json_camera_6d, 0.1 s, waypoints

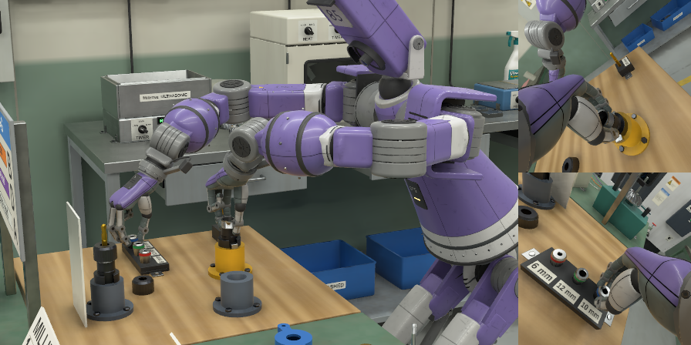R -272 141 1857, 1 97 25, -85 14 -50, 16, tips 16 30 124, 24 61 125, 6 62 125, -11 43 56. L -62 106 1729, -6 98 21, 50 21 -84, 29, tips 19 -22 125, 25 -65 125, 11 -67 125, -10 -43 56. Base. Camera 636, -1 -97 -25
{"right": {"position": [-0.272, 0.141, 1.857], "rotation": [0.518, 0.210, -0.829, -0.855, 0.144, -0.498], "gripper": 0.016, "thumb": [0.016, 0.030, 0.124], "index": [0.024, 0.061, 0.125], "middle": [0.006, 0.062, 0.125], "ring": [-0.011, 0.043, 0.056]}, "left": {"position": [-0.062, 0.106, 1.729], "rotation": [0.865, -0.060, 0.498, 0.499, 0.214, -0.840], "gripper": 0.029, "thumb": [0.019, -0.022, 0.125], "index": [0.025, -0.065, 0.125], "middle": [0.011, -0.067, 0.125], "ring": [-0.010, -0.043, 0.056]}, "base": [0.000, 0.000, 0.000]}

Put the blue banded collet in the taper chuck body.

{"right": {"position": [-0.272, 0.141, 1.857], "rotation": [0.518, 0.210, -0.829, -0.855, 0.144, -0.498], "gripper": 0.001, "thumb": [0.017, 0.045, 0.120], "index": [0.023, 0.054, 0.123], "middle": [0.006, 0.056, 0.123], "ring": [-0.010, 0.042, 0.057]}, "left": {"position": [-0.062, 0.067, 1.719], "rotation": [0.865, -0.060, 0.498, 0.498, 0.214, -0.840], "gripper": 0.049, "thumb": [0.016, -0.012, 0.124], "index": [0.025, -0.080, 0.125], "middle": [0.010, -0.079, 0.125], "ring": [-0.010, -0.042, 0.061]}, "base": [-0.001, 0.000, 0.000]}
